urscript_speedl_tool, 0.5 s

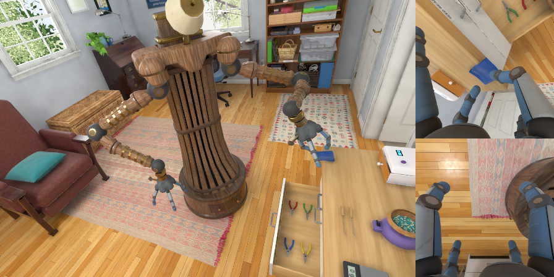R -431 1116 946, 0 100 0, 92 0 39, 195, tips 0 -110 179, 109 0 179, 0 109 179, -109 0 179. L 475 804 896, 52 83 -21, -77 56 30, 38, tips 0 29 179, 146 0 157, 0 -29 179, -145 0 158. Camera 1632, -9 58 81, 99 16 0

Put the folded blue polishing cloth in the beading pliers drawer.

speedl(in_tool([0.000, 0.000, 0.000, 0.00, 0.00, 0.00]), a=5) # right
rq_move(0) # right
set_thumb([0.000, 0.000, 0.000]) # right
set_index([0.000, 0.000, 0.000]) # right
set_middle([0.000, 0.000, 0.000]) # right
set_ring([0.000, 0.000, 0.000]) # right
speedl(in_tool([-0.003, 0.056, 0.002, 0.71, 0.01, 0.00]), a=5) # left
rq_move(205) # left
set_thumb([0.000, 0.000, 0.000]) # left
set_index([0.000, 0.000, 0.000]) # left
set_middle([0.000, 0.000, 0.000]) # left
set_ring([0.000, 0.000, 0.000]) # left
